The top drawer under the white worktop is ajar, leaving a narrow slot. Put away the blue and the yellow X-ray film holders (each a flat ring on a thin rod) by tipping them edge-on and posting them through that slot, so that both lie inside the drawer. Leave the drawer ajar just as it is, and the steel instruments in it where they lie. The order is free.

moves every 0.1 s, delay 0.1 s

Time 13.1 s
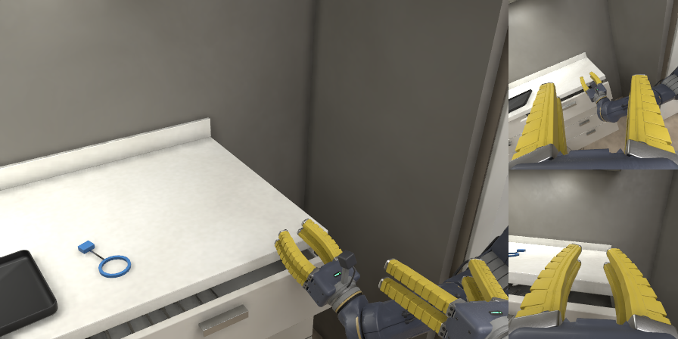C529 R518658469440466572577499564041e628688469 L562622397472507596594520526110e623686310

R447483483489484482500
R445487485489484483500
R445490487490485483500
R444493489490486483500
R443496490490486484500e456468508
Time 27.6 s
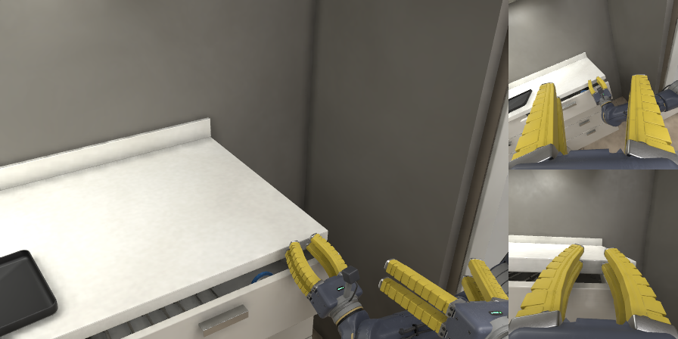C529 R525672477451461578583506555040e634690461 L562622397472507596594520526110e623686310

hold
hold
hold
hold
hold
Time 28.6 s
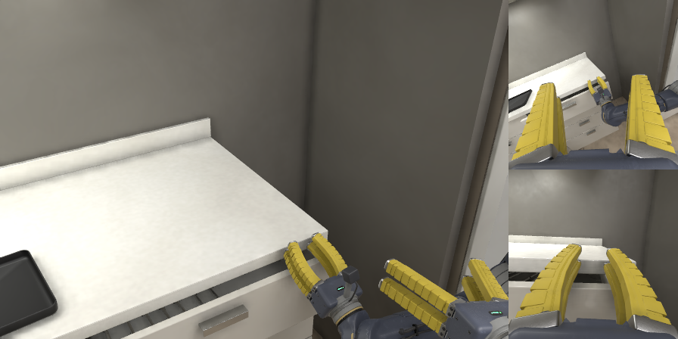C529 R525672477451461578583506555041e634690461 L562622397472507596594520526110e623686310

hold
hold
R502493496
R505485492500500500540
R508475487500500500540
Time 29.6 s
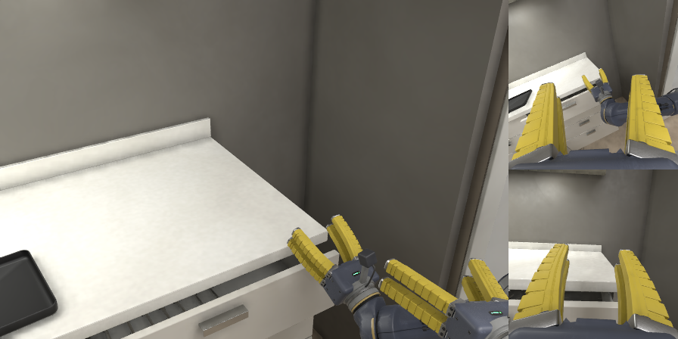C529 R531654468451462579583506555087e638691454 L562622397472507596594520526110e623686310

R509479485e499499493
R506488490e497499500
R503495496e497500503
hold
hold
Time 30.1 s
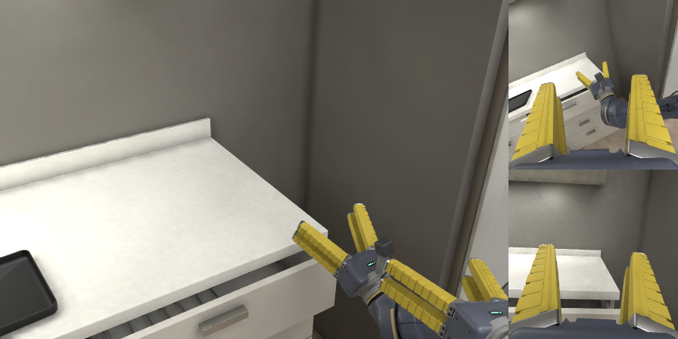C529 R535644462451462578583506555110e639691451 L562622397472507596594520526110e623686310

hold
hold
hold
hold
hold
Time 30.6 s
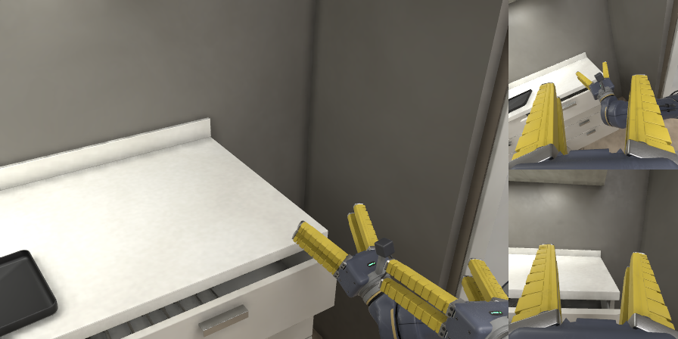C529 R535644462451461578583506555110e638691451 L562622397472507596594520526110e623686310

hold
hold
hold
hold
hold
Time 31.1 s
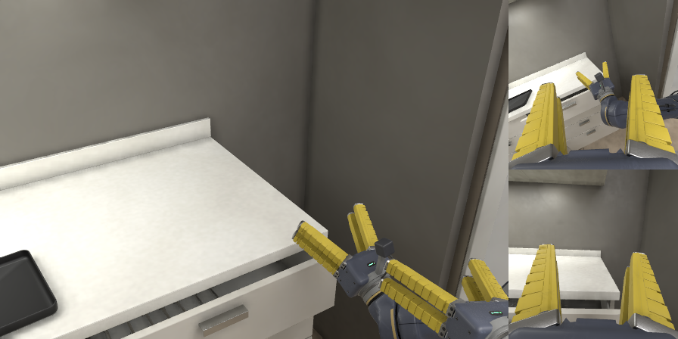C529 R535644462451461578583506555110e638691451 L562622397472507596594520526110e623686310

done
